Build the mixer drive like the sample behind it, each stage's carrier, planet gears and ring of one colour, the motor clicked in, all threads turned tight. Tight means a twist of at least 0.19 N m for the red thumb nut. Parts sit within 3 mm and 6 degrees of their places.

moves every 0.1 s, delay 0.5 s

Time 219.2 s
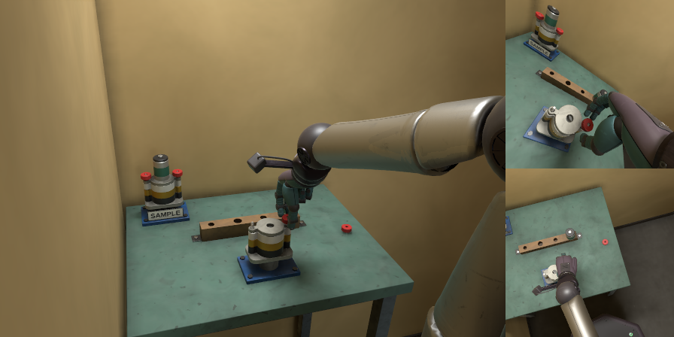C526 R521616430500600500484500599032t514523624i524571625m507571626r490541561l478539554e564531329

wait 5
R501490500
R502480501
R509471506500498500500
R518471513500495500500
R536485527500490500500
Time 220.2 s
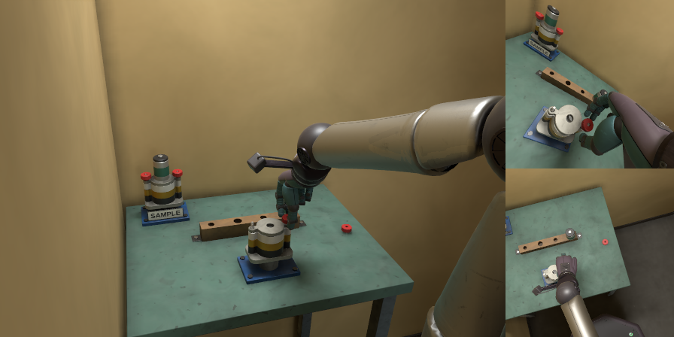C526 R521616430500600500484500599031t515523624i524570625m506570626r490540566l478540559e564531329

R552504540500486501500
R565531550500483500500
R570553555500482500500
R572567555501481500500e556512583
R569570553501482500500e567523582
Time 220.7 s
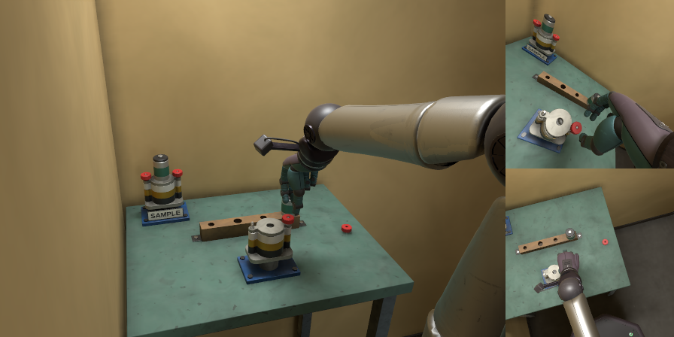C526 R526607434500600500479500598031t515523624i524570625m506570626r490540566l478540559e564531328

R556556541501485500500e562526564
R538538528501490500500
R520520514
hold
R503502501501499499500
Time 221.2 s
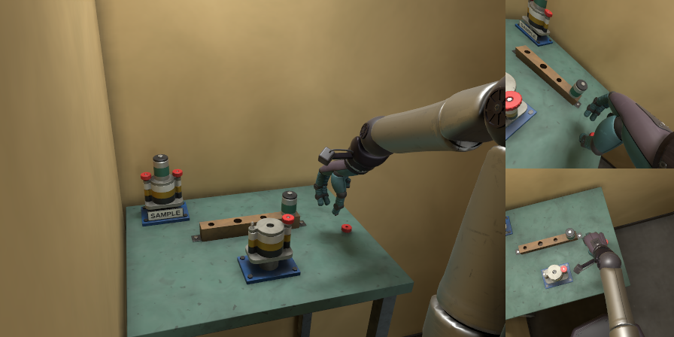C526 R553627457499600499455501589031t515523624i524570625m506570626r490540566l478540559e581533357

hold
hold
hold
hold
hold
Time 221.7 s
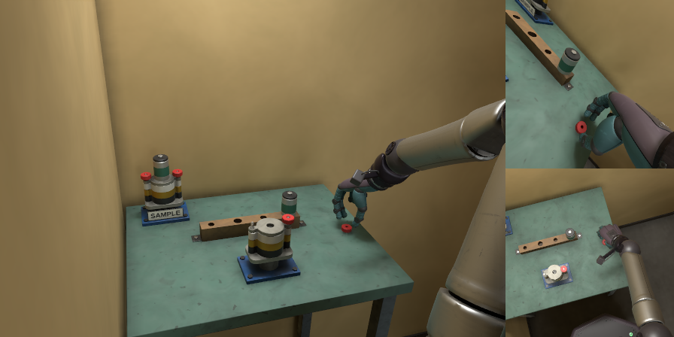C526 R562637464500600500447500585031t515523624i524570625m506570626r490540566l478540559e593539369

hold
R499499499
hold
hold
R500499499
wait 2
R500505498
R500511498
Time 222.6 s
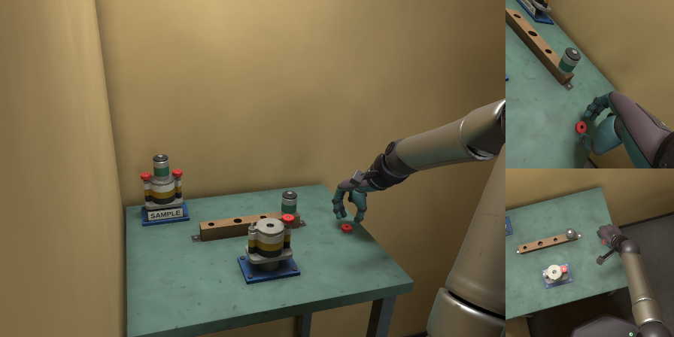C526 R562637465500600500447500585031t515523624i524570625m506570626r490540566l478540559e592539369

R500516498
R500516499
R500511499
hold
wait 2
Rt500504500i500495500m500494499
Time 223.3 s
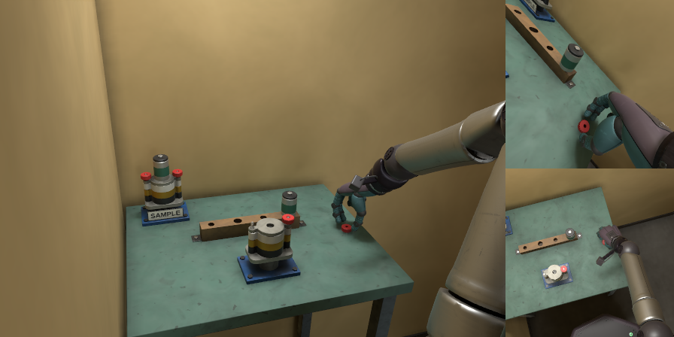C526 R562641464500600500447500585031t515523624i524570625m506570626r490540566l478540559e594541371

hold
Ri500495500m500494500
Rt500503500i500495500m500495500
Rt500503500i500495500m500496500
Rt500501500i500495500m500495500
Rt500499500i500494500m499500500
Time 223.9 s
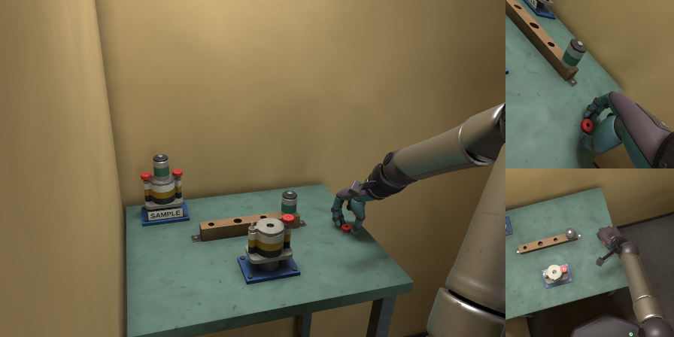C526 R562643464500600500447500585025t515526624i524566625m507566625r490540566l478540559e594541372

Rt500503499i499498499m500499499
Rt501509498i499498499m500498498r500500498l501500499
Rt502513497i499498498m500495498r500500497l501500497
R500498499t501509498m500497499
R499491498m500496499r500500497
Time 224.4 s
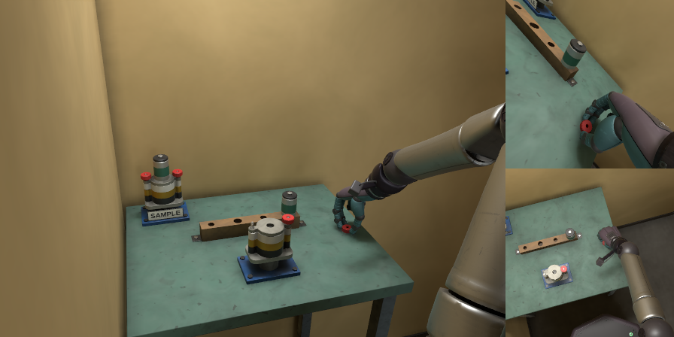C526 R562643464500600500447500585019t515526624i524560626m506561626r490540566l478540559e594541372

R496480496500498501500i499496499r500500497l500500498
R483461488501492501500l500500498
R468444478500485500500r500500497l500500498
R449432467500477500500r500500497l500501498
R437429459500472500500
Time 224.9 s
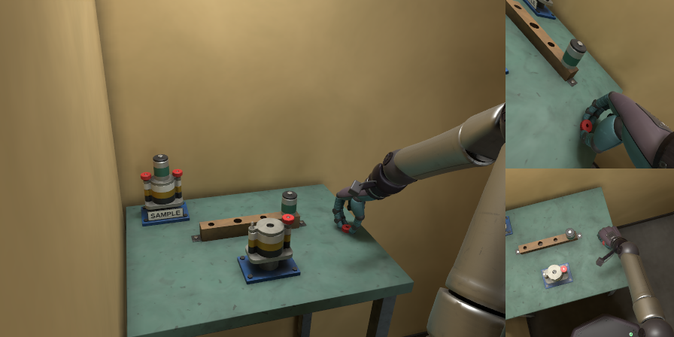C526 R562642464500600500447500585018t515529624i524561625m506562625r490540563l479540556e594541371

R430439454500468500500t500509498i499495499m499495498r499501498l500501498
R428452453500467500500t501510498m499494498r499501498l500501498
R427471452499467500500i499494498
R427486453499467500500t501511497r500501499
R428495453499467501500
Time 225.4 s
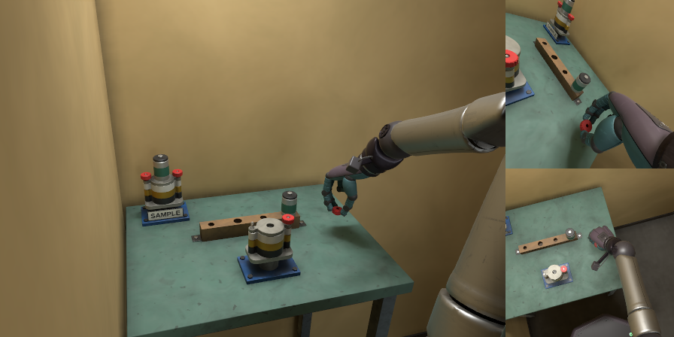C526 R548620455500600500429500571018t515528624i524561625m507562625r491540559l479540553e587535358

R432499456500469501500r500502499
R447503465500476501500
R464506476500483501500
R482506487
hold
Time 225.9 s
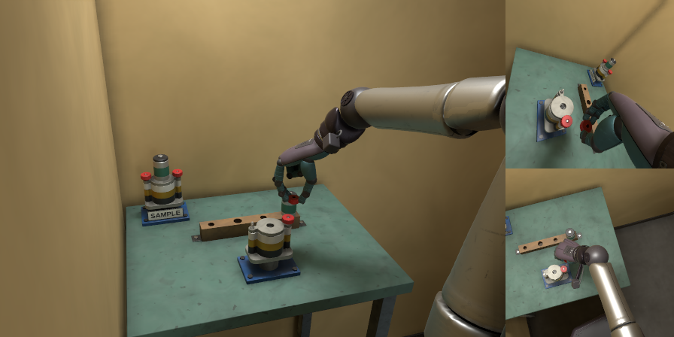C526 R518608434500600500405500530017t515529624i524561625m506561625r490542557l478541551e580532352

R498501497500499500500
hold
hold
hold
Rt500511498
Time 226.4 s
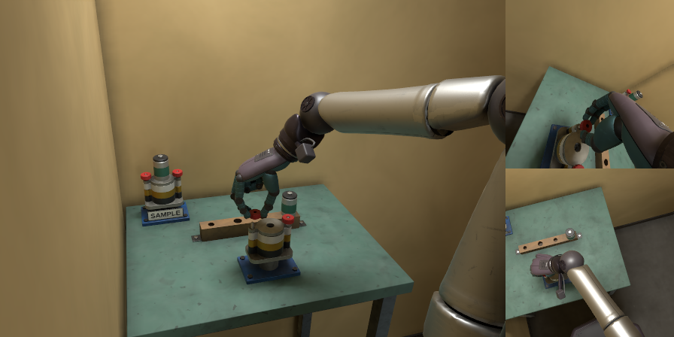C526 R503610424500600500400500507017t515529624i524561625m506561625r490543556l478541551e581533358

hold
hold
hold
hold
R502499500
Re504501503
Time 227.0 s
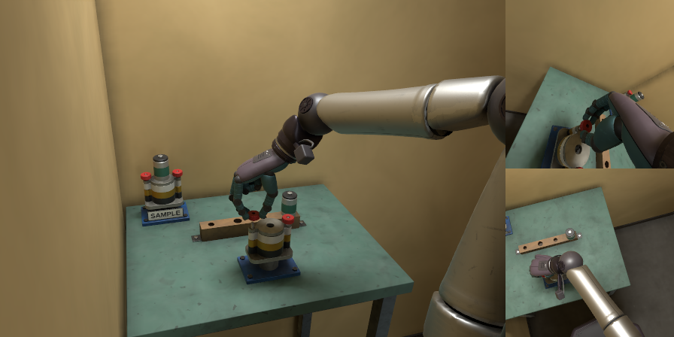C526 R503610424500600500400500506017t515528624i524561625m506561625r490543556l478541551e581533358

hold
hold
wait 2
R500501499
R499502500
R498504500
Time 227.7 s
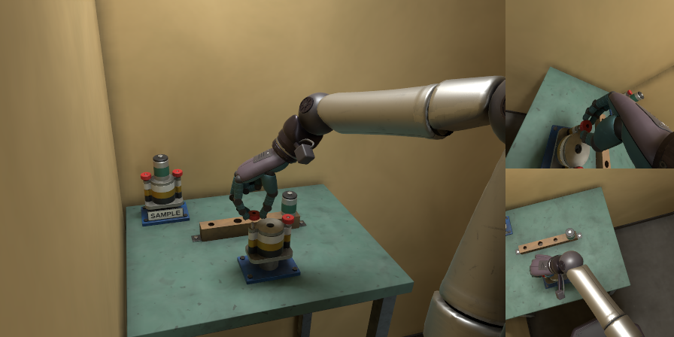C526 R503610424500600500400500506017t515528625i524560625m506561625r490543556l478541551e582534358

R499505500
R500505500t500511497i499496499m500494497
R501505499
R501505499
R501505499
R501505500
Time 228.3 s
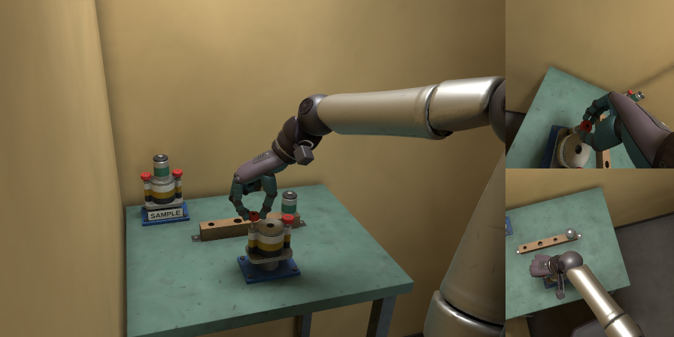C526 R502611424500600500400500506017t515528625i524560625m506561625r490543556l478541551e582534360

R500505500
R500504499
hold
R501499499
hold
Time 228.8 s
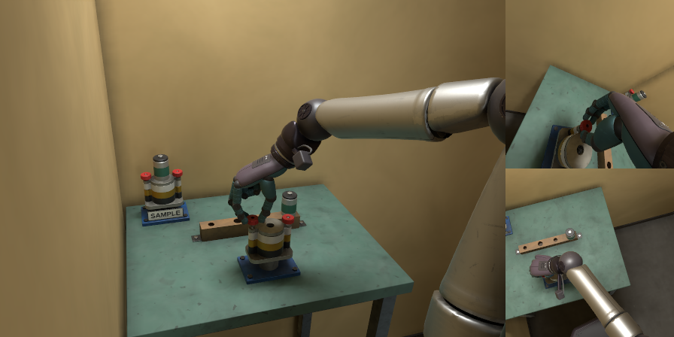C526 R502613425500600500400500506017t515529624i524561625m506561625r490543556l478541551e582534361

hold
hold
hold
hold
Rt500509497m500495498
Rt500504499i500498499m500498499
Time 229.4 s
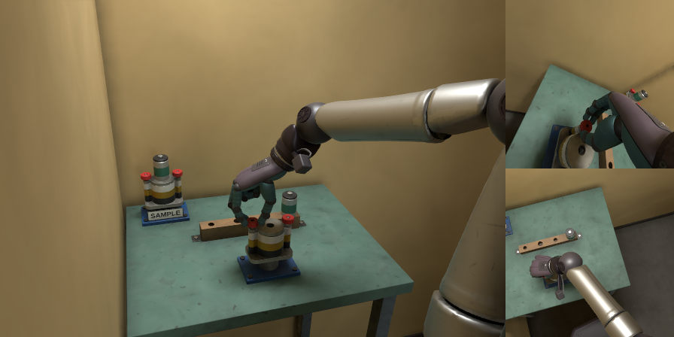C526 R502614424500600500400500506018t515528624i524561625m506561625r490543556l478541551e583535361

Rt500499500i500501500m500501500
Rt500497500i500503500m500503500
Rt500495500i500505500m500505500
Rt500494500i500509500m500508500r500498503l500499502
Rt500497500i500507500r500497504l501498505
Ri500504500r500498506
Rl500499503
Rt501501500l500500502
Rr500500502l500500502
Rr500500502
Rr500500502l500500502
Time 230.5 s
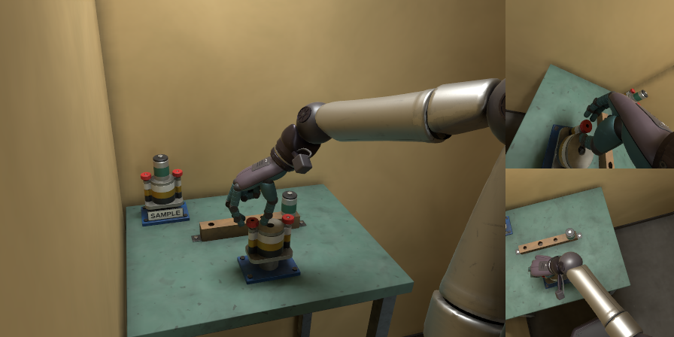C526 R502614424500600500400500506032t514522624i524570625m506570625r490541559l479540554e583534361

Rr500500502
Rr500500502l501500501
R498500498l501500501
R490501495
R484502493
R482501492
R483500494
R484500499t500508499
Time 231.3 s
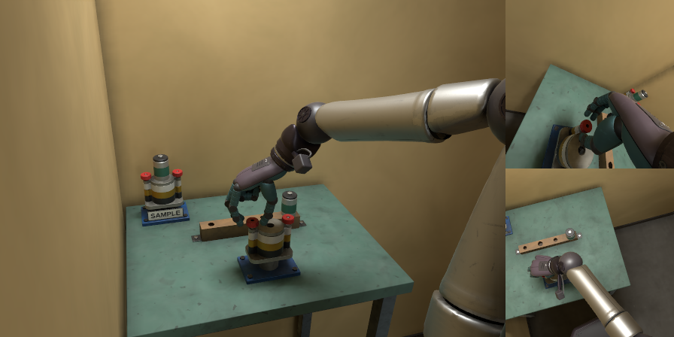C526 R502614424500600500400500506032t515523624i524570625m506571625r490540566l479539559e582534361

R486501505t499511499
R489500510t497513499
R494500514t494513498
R500500516t491510498
R506500515t490505499
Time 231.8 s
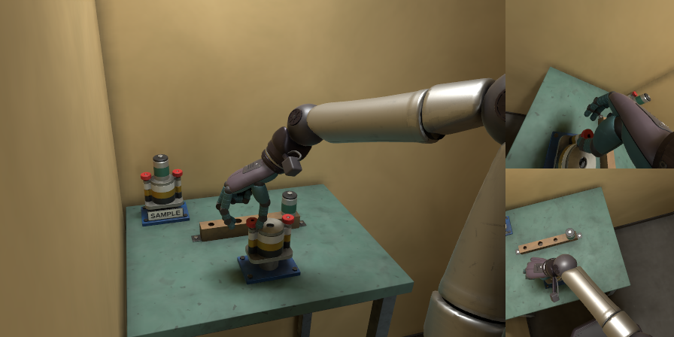C526 R497615422500600500400500506040t517515625i524570625m506571625r490540566l479539560e581535363

R511500511t493500500
R513499506t496497501
R514499500t498494501
R513499494t500493501
R511500489t502493501
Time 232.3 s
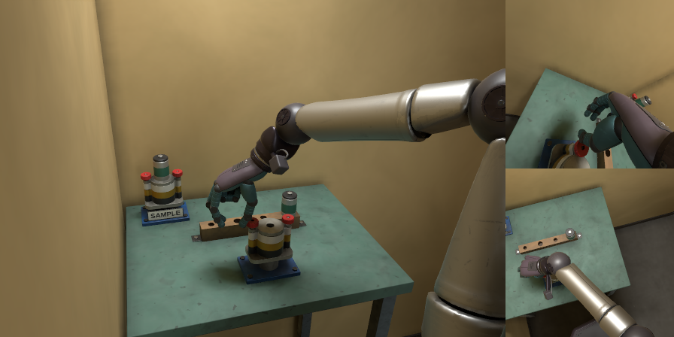C526 R493615426500600500400500507024t516531623i524570625m506571625r490540566l479539560e580536368

R507500486t505492502
R502500484t508492502
R496500484t511494502
R490500487t512499501
R486500491t511504500
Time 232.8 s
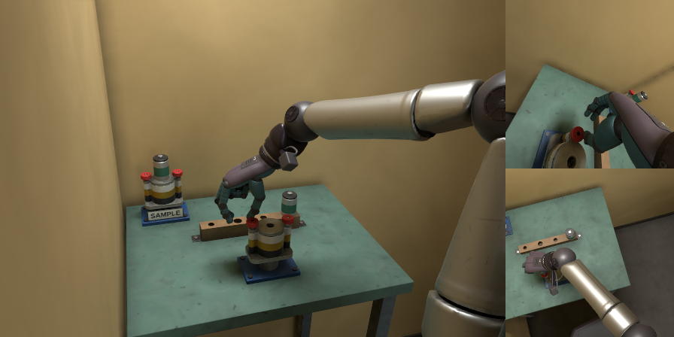C526 R498615428500600501400500506026t508529623i524570625m506571625r490540566l479539560e582536366

R484500497t508508499
R486500503t504511499
R489499509t500512499
R494499513t497511499
R499499515t495509499
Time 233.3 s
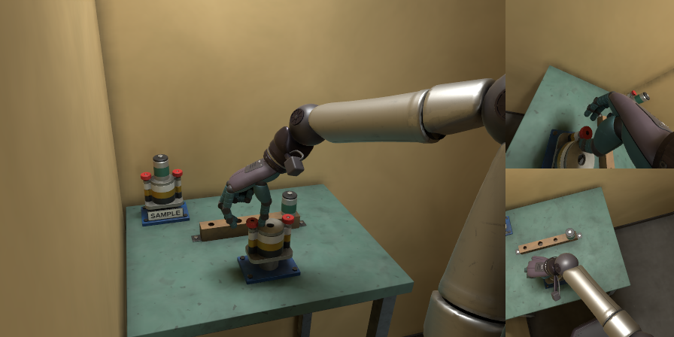C526 R498615423500600500400500506042t515514625i524570625m506571625r490540566l479539560e581535362

R505500514t493504499
R511500512t491500500
R514500507t491496500
R516500501t492492501
R515501495t494488502
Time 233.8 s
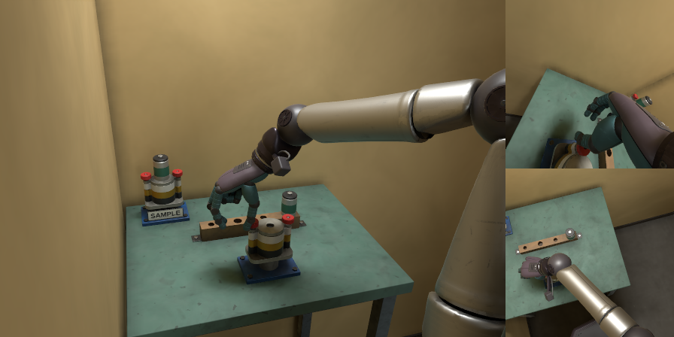C526 R493615424500600500400500506029t524527624i524570625m506571625r490540566l479539560e580536367

R512501489t497486503
R508501486t501485503
R502500484t506487502
R496500485t509492501
R491500488t510497501
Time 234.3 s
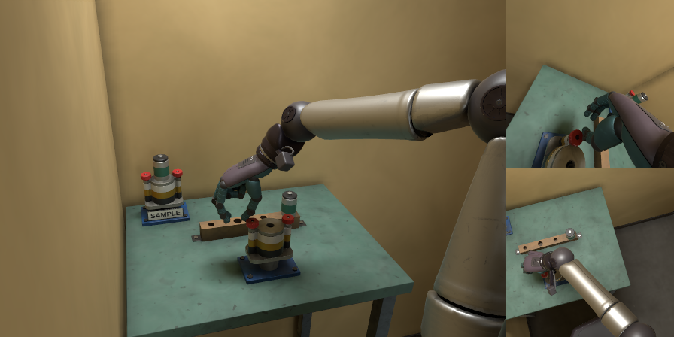C526 R496615428500600501400500507021t512535622i524570625m506571625r490540566l479539560e582536367

R487500492t510503501
R485500497t508507500
R486499503t506511500
R489499509t502514499
R493499513t498515499
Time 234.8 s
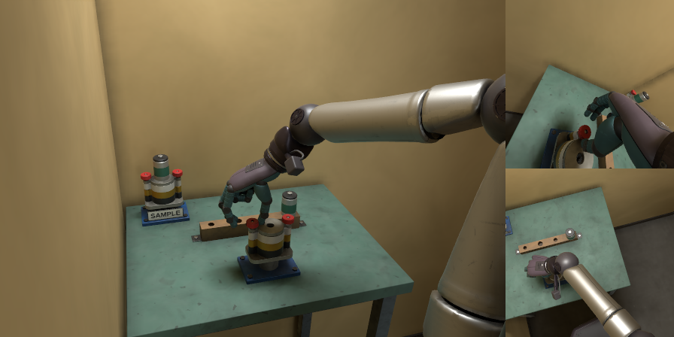C526 R499615424500600501400500506041t510514624i524570625m506571625r490540566l479539560e581535362

R499499515t495512498
R505499515
R510500512t490504499
R514500507t489499500
R516500501t490494501
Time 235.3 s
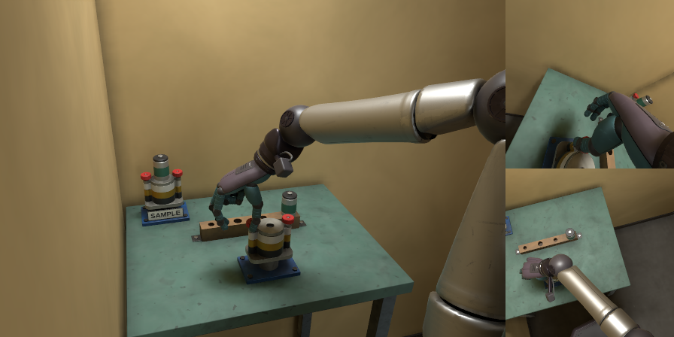C526 R493615423500600500400500506037t524518625i524570625m506571625r490540566l479539560e580536366

R515501495t492490502
R512501490t496487503
R508501488t500486503
R505501490t505487503
Rt509490502
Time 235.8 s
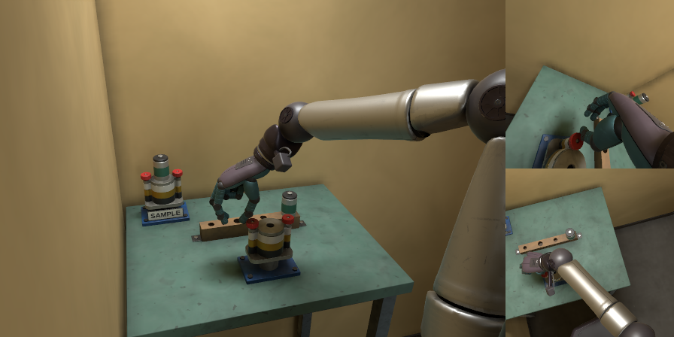C526 R495615428500600500400500507020t516535622i524570625m506571625r490540566l479539560e581537368

Rt510495501
Rt509499500
Rt506503500
Rt505505500
R498499495t504506500
